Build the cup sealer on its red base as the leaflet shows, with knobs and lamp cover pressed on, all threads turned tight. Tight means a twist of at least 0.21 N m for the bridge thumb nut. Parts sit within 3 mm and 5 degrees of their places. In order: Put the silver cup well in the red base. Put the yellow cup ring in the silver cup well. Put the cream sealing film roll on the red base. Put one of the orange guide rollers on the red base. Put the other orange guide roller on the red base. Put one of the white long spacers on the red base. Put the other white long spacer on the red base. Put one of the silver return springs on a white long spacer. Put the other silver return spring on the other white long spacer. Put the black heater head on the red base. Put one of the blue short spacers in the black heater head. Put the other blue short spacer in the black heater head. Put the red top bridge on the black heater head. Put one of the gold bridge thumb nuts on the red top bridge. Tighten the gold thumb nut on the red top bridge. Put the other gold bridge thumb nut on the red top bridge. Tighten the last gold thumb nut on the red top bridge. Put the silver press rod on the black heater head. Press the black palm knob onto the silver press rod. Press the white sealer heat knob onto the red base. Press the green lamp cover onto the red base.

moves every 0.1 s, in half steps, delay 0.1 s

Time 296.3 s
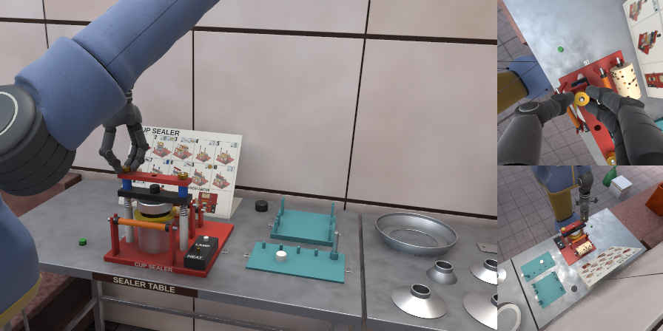C519 R417599539500600501571500570017t500480677i515519678m485519678e496460482

R497498499500594500500t500533482i500477490m500475489e513518506
R498496501500596500500t500532483
R498498501502596499500m500476490e512516504
R500496500502596499500
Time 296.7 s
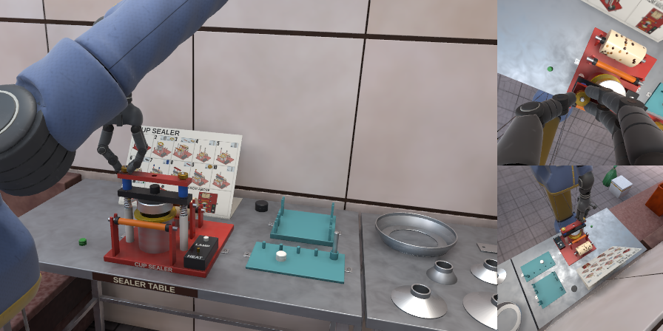C519 R417599539500600501600500505013t500482676i515518677m485518677e498463484

R500496500500596500500e514516503
R500498500500596500500
R500496500500596500500e514516503
R501496497500596500500
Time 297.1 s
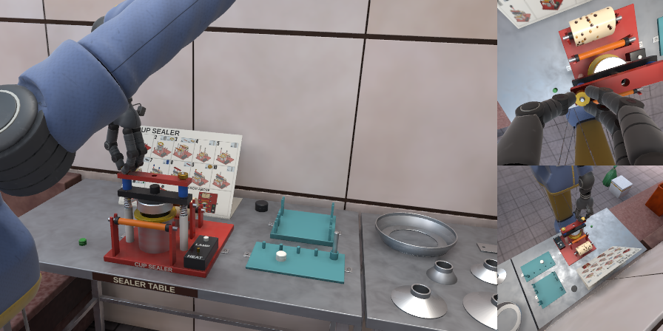C519 R417599540500600501577500436013t500482676i515518677m485517677e499466485

R501498497500594500500e514518500
R501496497500594500500
R500496496502596499500e513516501
R500498496502596499500
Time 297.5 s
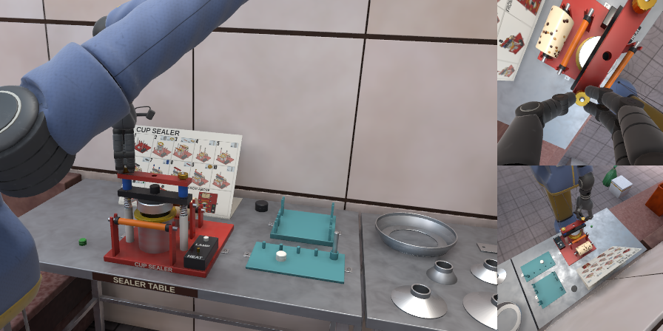C519 R417599540500600501506501400013t500482676i515517677m485517677e502470485

R500498496500596500500e514516503
R500496496500596500500
R497496495500596500500e512512500
R497498495501596502500
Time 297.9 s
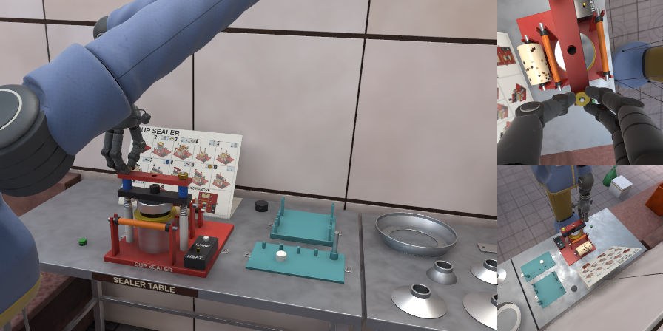C519 R418599540500600501445501417012t500482676i515517677m485517677e504472486

R497498495500594500500e513516501
R497496495500594500500
R495498496500594500500e509514504
R495498496500592500500
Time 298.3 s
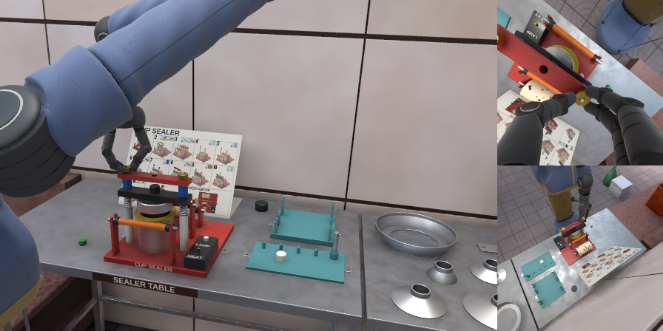C519 R418599540500600501403500475012t500482676i515517677m485517677e506475486

R495496496500592500500
R495498496500592500500e508514502
R493498497500590500500
R493496497500584500500e506512501
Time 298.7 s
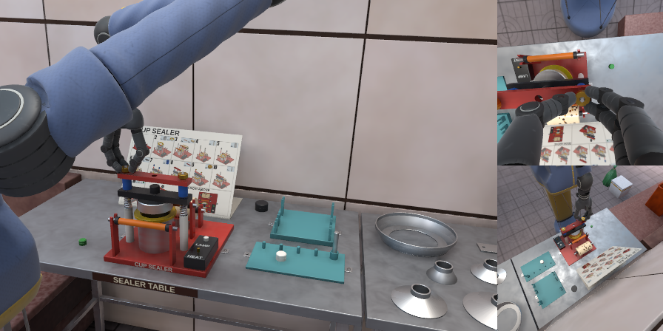C519 R418599539500600501410500543013t500482676i515517677m485517678e507477487

R493496497500576500500
R494498499500564500500
R494498499500548500500e506508501
R494496499500526500500
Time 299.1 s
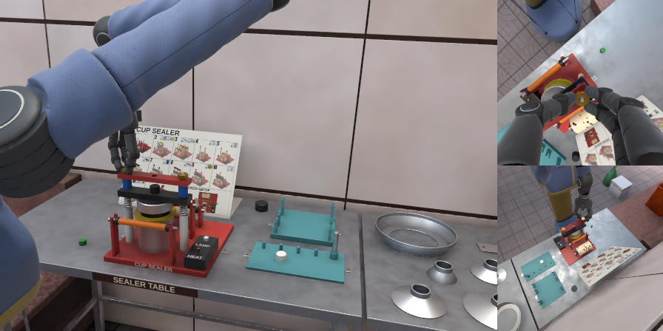C519 R418599539500600501444499583013t500482676i515517677m485518678e508479488

hold
hold
R496498500500536500500
R494498499500566500500e507512503
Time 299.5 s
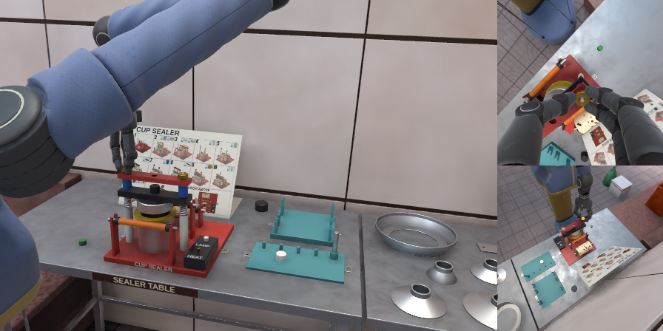C519 R418599538500600501452499588013t500482676i515517677m485518678e508479487

R494496499500550500500
R496498500
hold
hold
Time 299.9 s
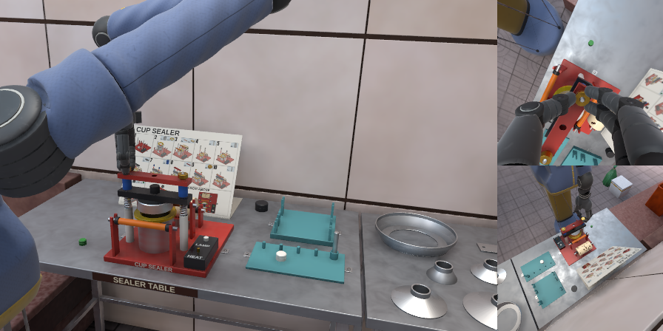C519 R418599538500600501478499598013t500482676i515517677m485518678e508480488

Rt500517493i500489496m500487495
Rt500499500i500499500m500499500
Rt500498500i500501500m500501500
R497496499500504500500t500498500i500503500m500502500
R497482499t500498499i500505500m500504500
R499464498t500494499i500509500m500507500
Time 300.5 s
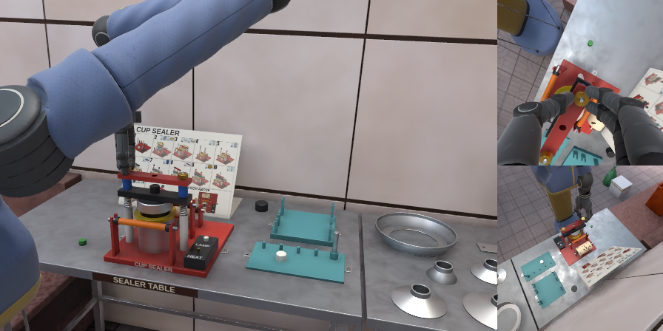C519 R418599539500600501479499598019t500478677i515519677m485521678e508480488

R503432498t500493500i500509501m500507500e506470468
R511412498i500505501m500504500e507458455
R539422494t500498501e526472444
R571448493e545490432
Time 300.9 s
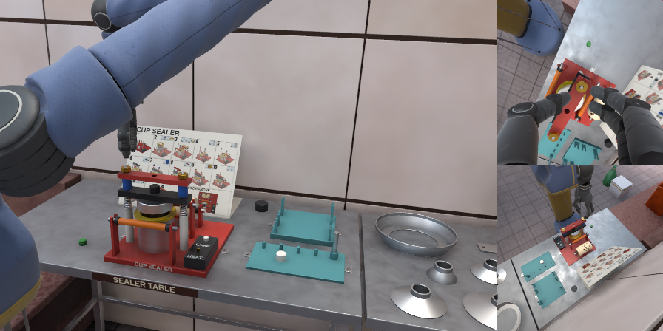C519 R420584539500600501480499598033t500472677i515527678m485527678e509474482

R593480494e544486423
R597502493500502500500e542496428
R595514493e550518440
R595522493e552534448
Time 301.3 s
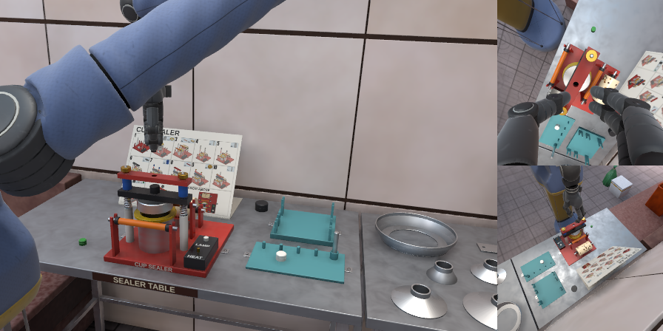C519 R441581537499600501480499598033t500472677i515527678m485527678e518471466

R595528493499502498500e550540452
R593532491e548544453
R592532489501502497500e544544453
R592530492e541542453
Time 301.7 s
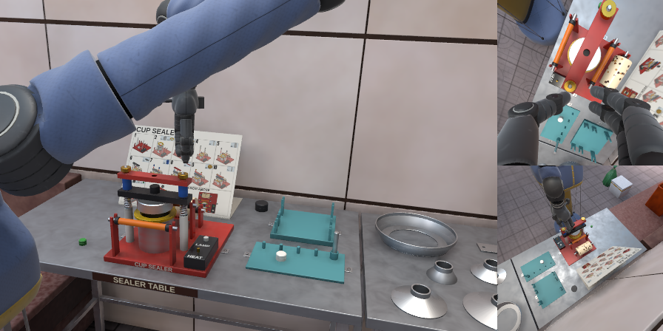C519 R463588536499600501482499598033t500472677i515527678m485527678e529479454

R592532492e538542455
R592532492501502497500e536542456
R592532492e533542458
R592532492501502497500e531542459
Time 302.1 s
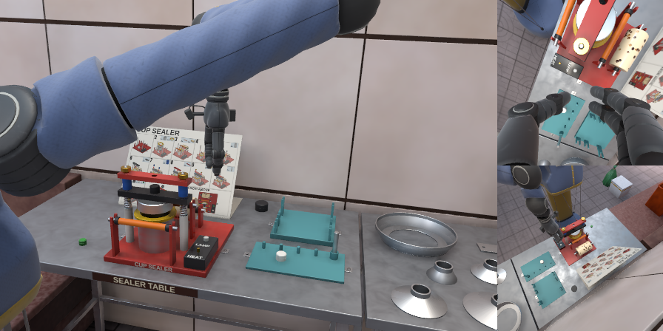C519 R484595535499600501483499598033t500472677i515527678m485527678e538488444

R593532494e528540461
R593530494e524540463
R593530491501502497500e523538465
R593530491e520538468
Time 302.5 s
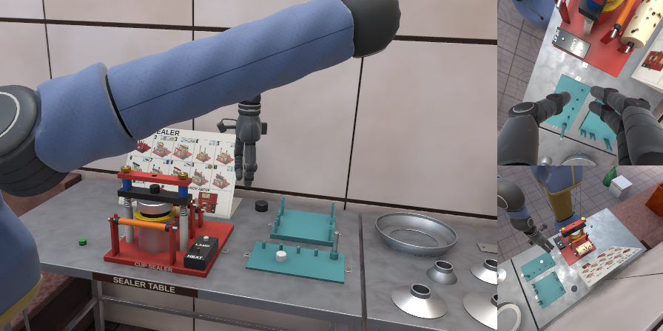C519 R508604533499600501484499599033t500472677i515527678m485527678e545498433

R593530494501502497500e521546473
R592532492e519546474
R593532494501502497500e516538476
R593530494e511530484
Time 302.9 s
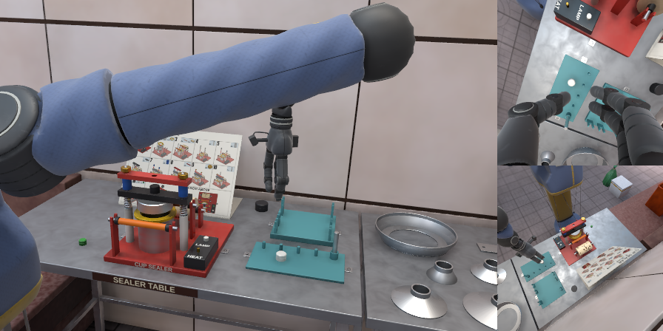C519 R527611532499600501485499599033t500472677i515527678m485527678e549505428

R592530492e509526487
R592530492502502499500e508524490
R593532494e507524496
R593534494501502497500e506522501
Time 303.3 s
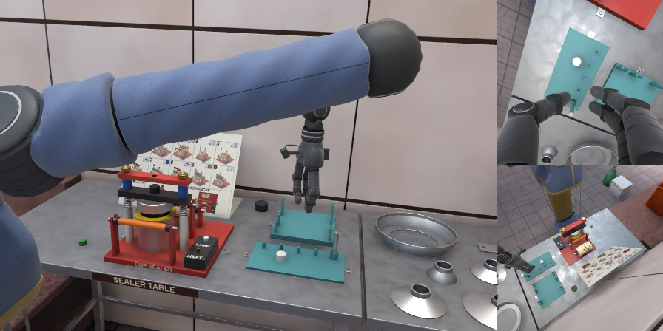C519 R548619531499600501486499599033t500472677i515527678m485527678e551511424

R590538493
R584538495
R559532496
R532520499e504528507
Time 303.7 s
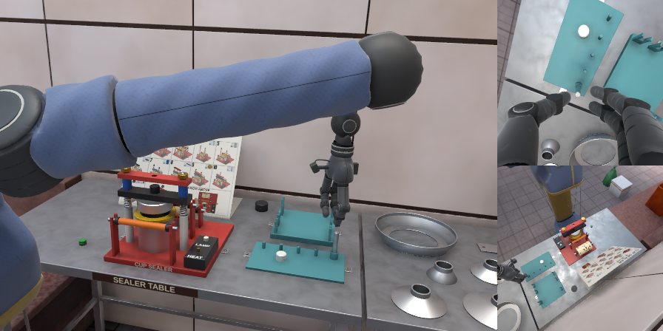C519 R568628530499600501487499599033t500472677i515527678m485527678e552516424

R512508500
hold
hold
hold
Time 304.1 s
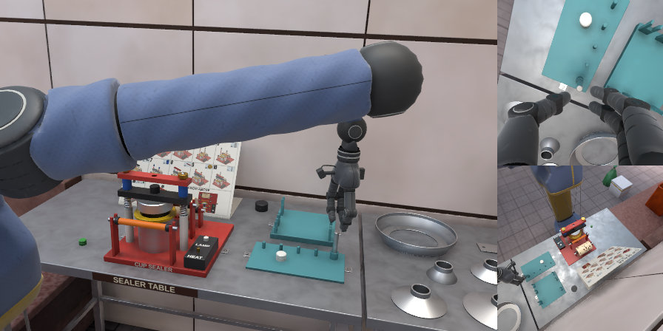C519 R571630530500600501487499599033t500472677i515527678m485527678e552519424

R496500498500502500500t500506500i500496500m500495500
R497506495i500495500m500494500
R498514497i500495500
R499522498t500504498i500497499m500497499e503522505
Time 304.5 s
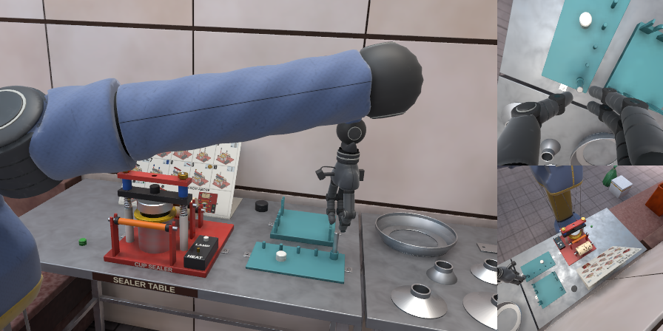C519 R571632529500600501488499599024t500477677i515523678m485523678e553519424

R497528499t500501500i500498500m500498500e505532504
R498530497m500499500
R496522498
R497514499
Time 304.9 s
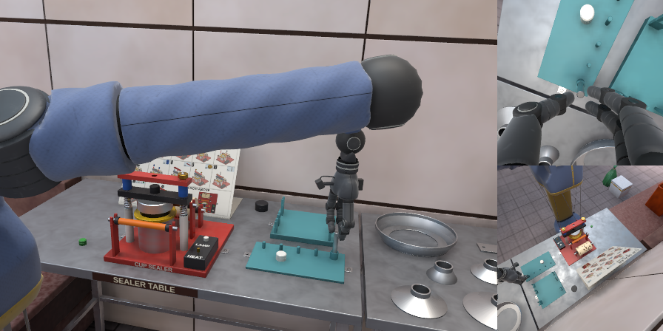C519 R571639529500600500488499599020t500478677i515521678m485521678e553524425

R497506499
hold
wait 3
Rt500506500i500495500m500495500
hold
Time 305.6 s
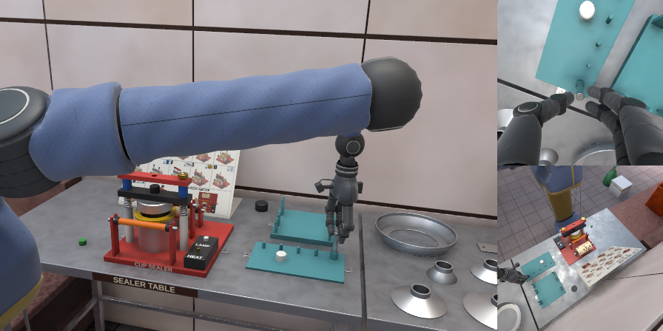C519 R571640529500600501488499599020t500478677i515521678m485521678e553525425

Rt500506500i500495500m500495500
Rt500506500i500495500m500495500
Rt500506500i500495500m500495500
Rt500501500i500499500m500495500
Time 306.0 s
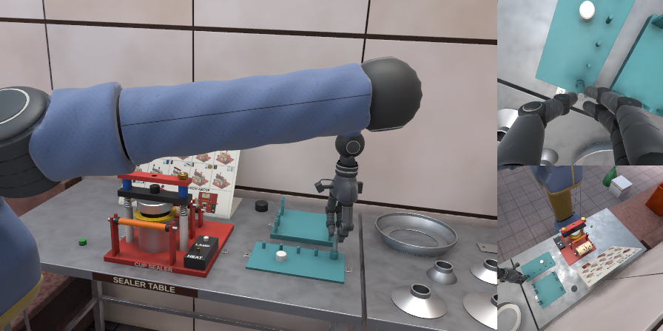C519 R571640529500600501488499599008t500485677i515516678m485515678e553525425

Rt500500499m500494500
Rm500495500
Rt500506498i500496499m500499499
Rt500510497i500493498m500498498
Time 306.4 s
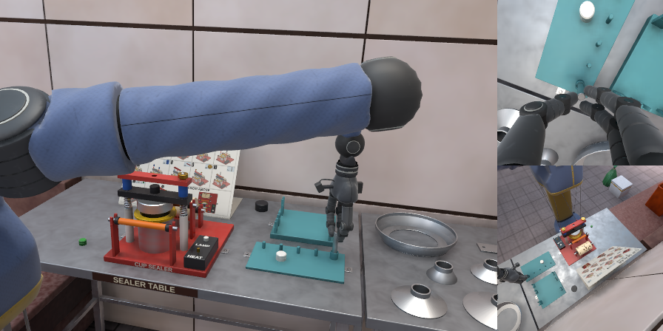C519 R571640529500600501488499599005t500485677i515516679m485509678e553525425

Rt500512496i500491497m500496497
Ri500490496
R497488499t500508497i500489496
R497472499m500499500
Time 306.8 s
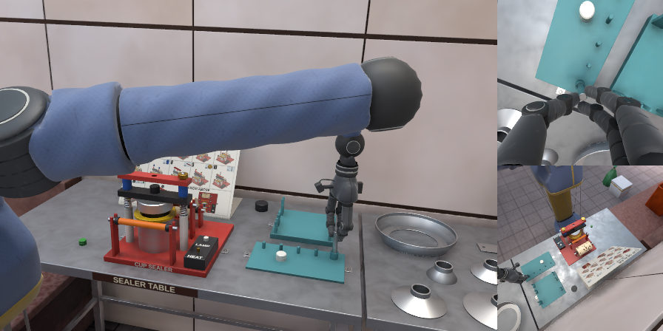C519 R571640529500600501488499599000t500489676i515516679m485506676e553525425

R492444498
R480414498
R465402501500498500500e496472493
R444408502500494500500e494468499
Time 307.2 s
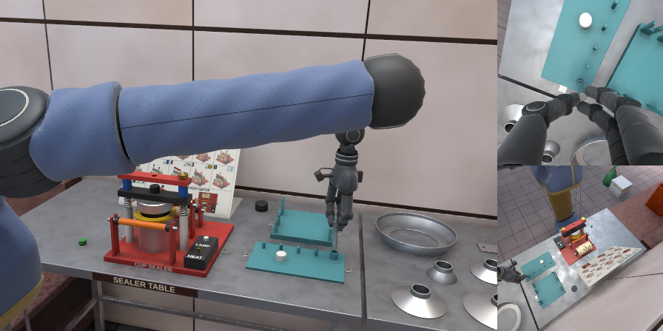C519 R569629529500600501488499599000t500489677i515516679m485505676e553523422

R427420504500494500500e494468501
R413430505498494501500e491460508
R408438504498492501500e488456515
R403444504498492501500e487454513
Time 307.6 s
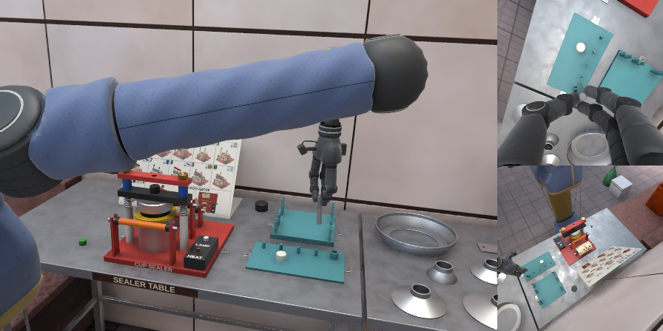C519 R554612530500600502483498599000t500489677i515516679m485505676e552515421

R401448503498492501500e486456516
R399452504498492501500e487460520
R397456506499492503500e486464523
R397456506499492503500e485468526
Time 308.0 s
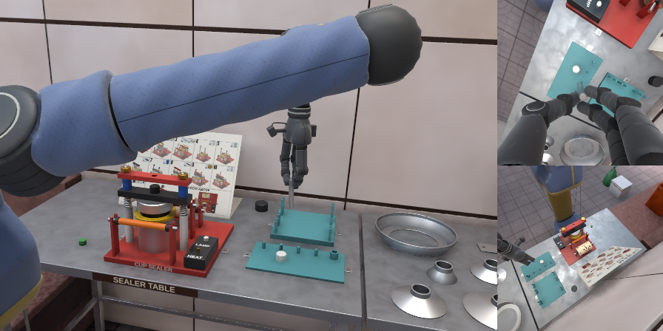C519 R533601531501600502477499597000t500489677i515516679m485505676e549505423

R396456504499492503500e484468527
R396458504498492501500e483466530
R397456506498492501500e475450532
R397456506499492503500e469438529
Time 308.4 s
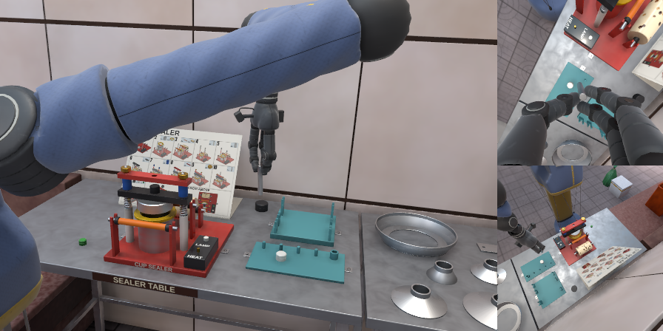C519 R508591532501600501471499596000t500489677i515516679m485505676e543493431

R396456504499492503500e470446528
R396456504501492502500e472458534
R397458506501492502500e471462537
R397458506499492503500e468462539
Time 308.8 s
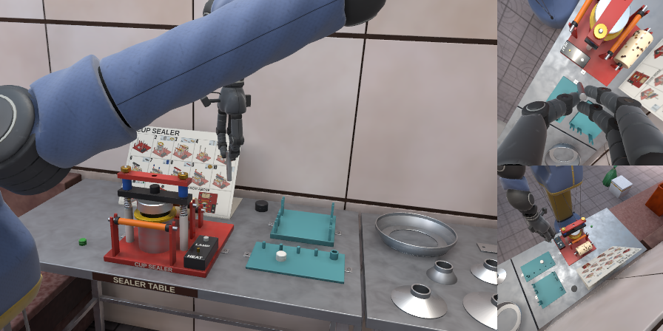C519 R489583533501600502465499594000t500489677i515516679m485505676e538483436

R396458507499492503500e466464540
R394460505499492503500e455448538
R393468503499492503500e445438537
R390474505499492503500t500507497i500488495e447448540
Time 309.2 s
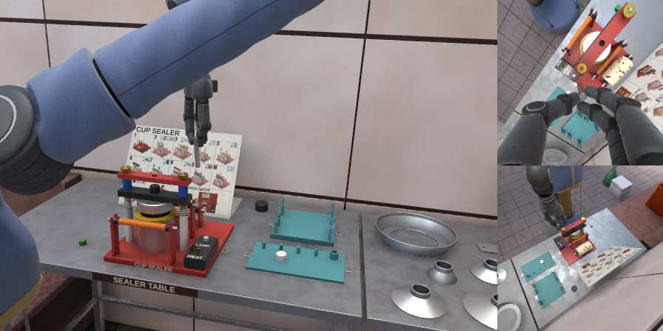C519 R467575534501600501460499592000t500489677i515516679m485505676e528472445

R394494505499492503500e456472551
R402522505e467494561
R427540504501498502500e480510555
R461540501501498502500e495518534
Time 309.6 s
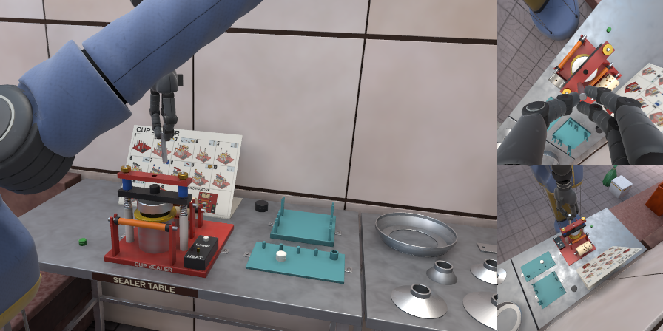C519 R445574535501600501455499589000t500489677i515516679m485505676e517463456

R485528498
R495510496
hold
hold
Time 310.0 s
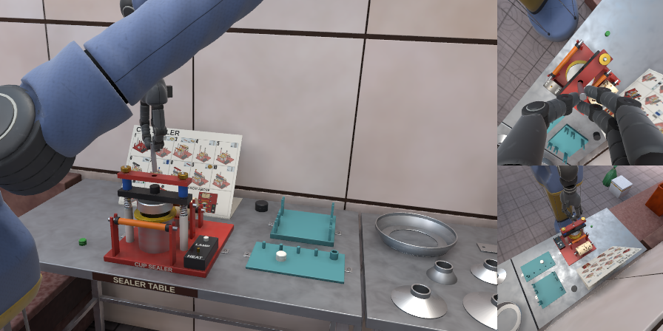C519 R440581535500600501455499589000t500489677i515516679m485505676e516465461

hold
R497498499
hold
R499498498502500503500
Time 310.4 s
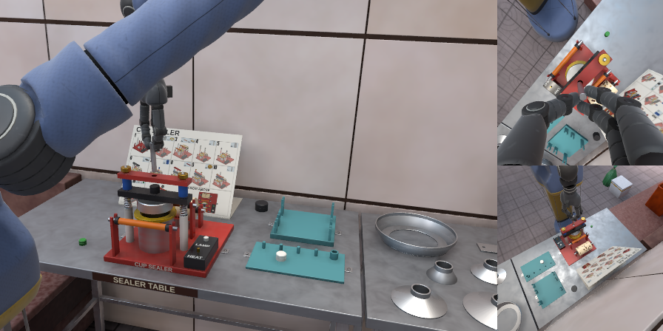C519 R440581535500600501455499589000t500489677i515516679m485505676e516465461

R500500496504500507500
R501500494506500506500
R501498494506500506500
hold
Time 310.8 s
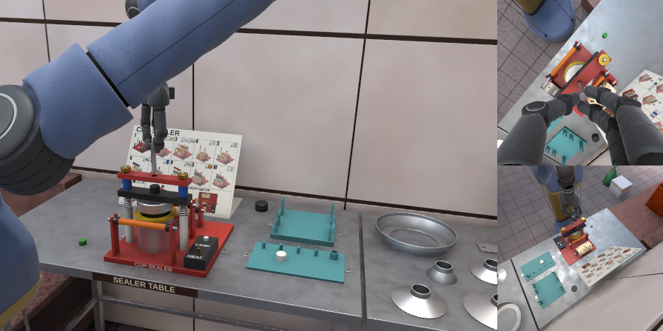C519 R440581535497600504455495589000t500489677i515516679m485505676e520467458

R499498498501500502500
R497498499
hold
hold
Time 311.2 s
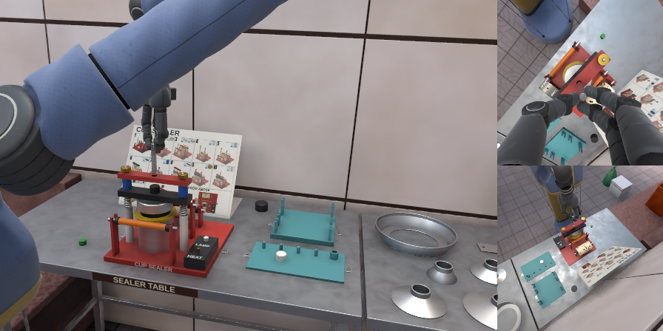C519 R441582535494600506455493589000t500489677i515516679m485505676e522469456

R496502498
R496506498
R498508497
R498506497
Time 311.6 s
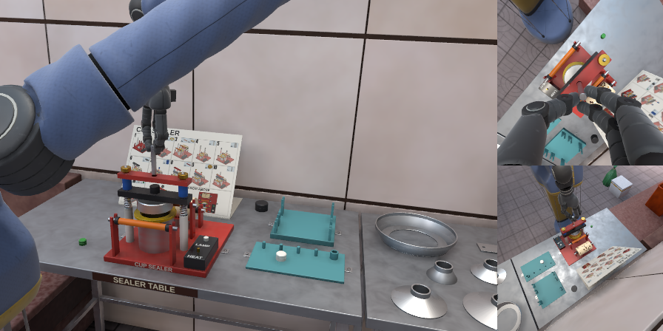C519 R441583535494600506455493589000t500489677i515516679m485505676e522470457

R496506498
R497508499
R497518499
R497526499e505512508
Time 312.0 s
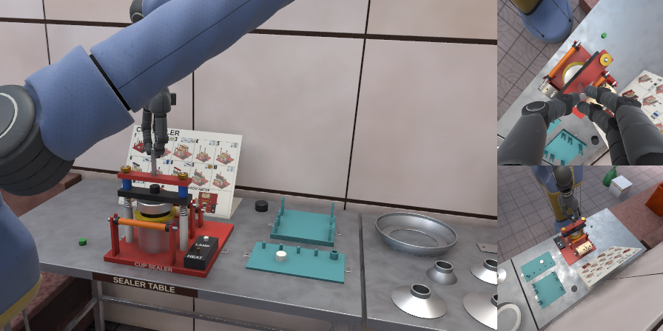C519 R441586534494600506455493589000t500489677i515516679m485505676e522471458

R499526498
R498518497502500499500
R496508498
Rt500506498i500487495
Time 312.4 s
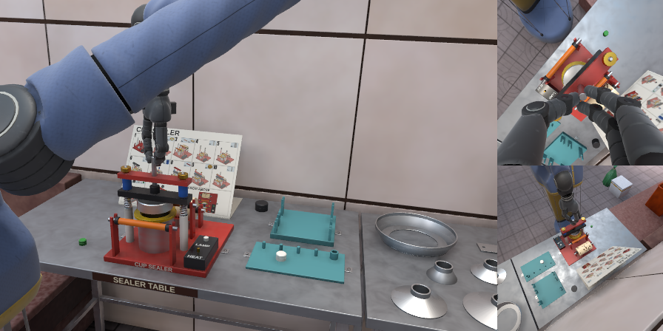C519 R441591535495600506455492589000t500489677i515516679m485505676e523473460

hold
hold
Rt500503499i500494498
Rt500501500i500501500
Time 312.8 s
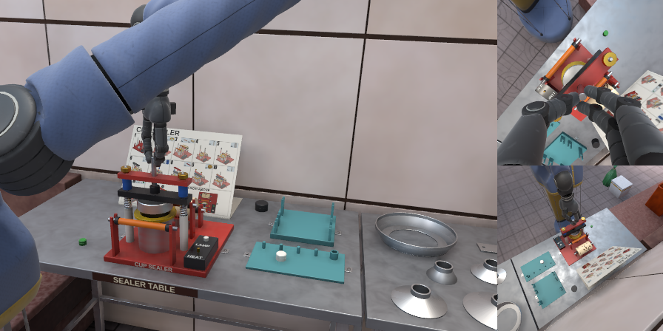C519 R441591535495600506455492589000t500489677i515516679m485505676e523473460

Rt500499500i500502500m500502500
R499496498t500497500i500503500m500503500
R499484498t500496499i500503499m500505500
R500466500t500490499i500507499m500511501
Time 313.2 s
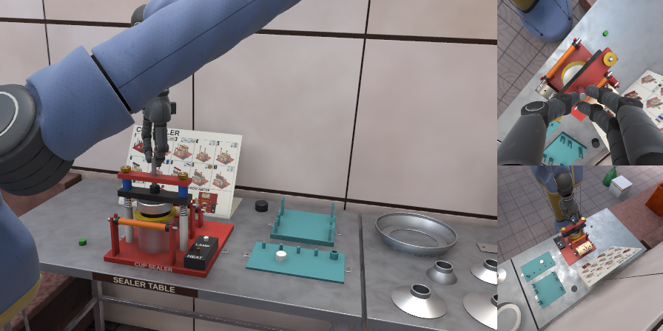C519 R441591534495600506455492589004t500487677i515519679m485507676e523473460

R514452515t500484500i500514500m500519502
R532450536t500478500i500520500m500526502e498486482
R551470555t500482500i500515500m500522501e498496497
R563494567499500498500i500507500e500510512
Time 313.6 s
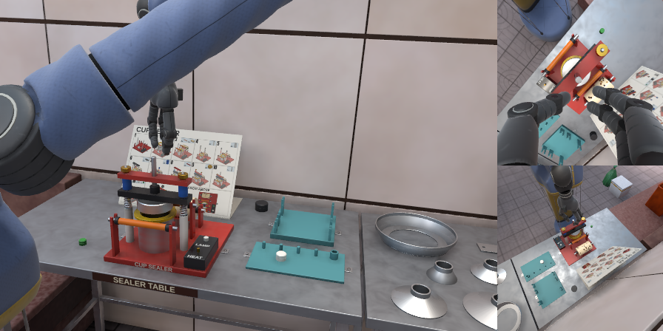C519 R446582540494600506455492589040t500468677i515534679m485527678e522470457

R568508571499500498500i500501499e501516521
R568512571m500503500e499516524
R570512570501500497500e495514527
R568510571e491514531
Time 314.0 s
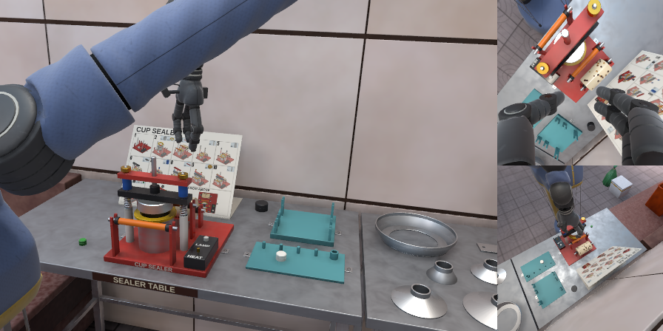C519 R462584556494600504455494589054t500461677i515538678m485537678e522472460

R567510569501500497500e489514535
R568512571e487514539
R569512572501500497500
R566510572e490532549
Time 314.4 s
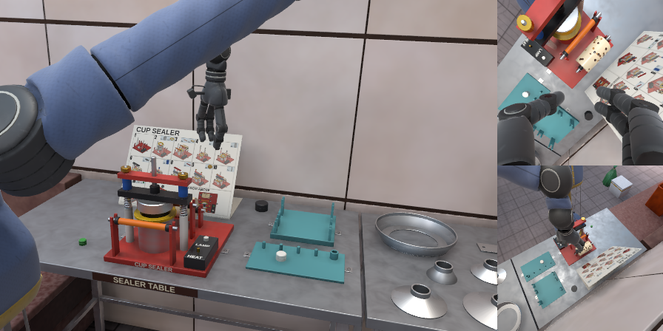C519 R479587574495600503454495589054t500461677i515538678m485538678e518475470

R568510571502500496500e496544550
R570512570501500494500
R568512571
R566510572
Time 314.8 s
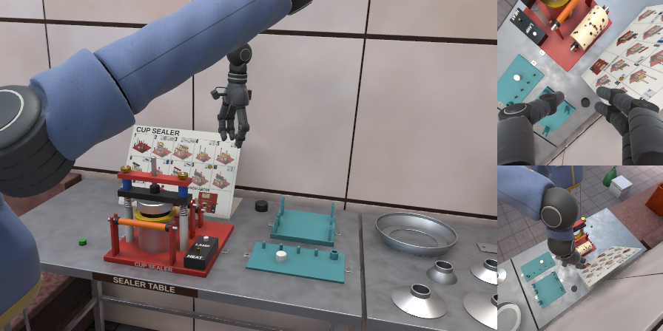C519 R495590590496600503454496589054t500461677i515538678m485538678e515482481

R566510572501500497500e461522565
R568516571
R563528567
R557544561501500494500
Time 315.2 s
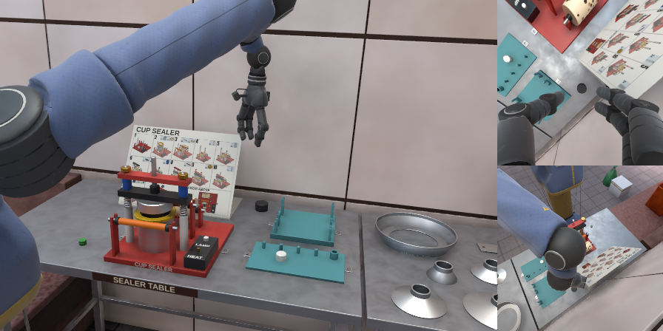C519 R509593605496600502454497589054t500461677i515538678m485538678e509485491

R543566546e480574562
R528584530e496584550
R513598513501500497500
R500600504e513584525
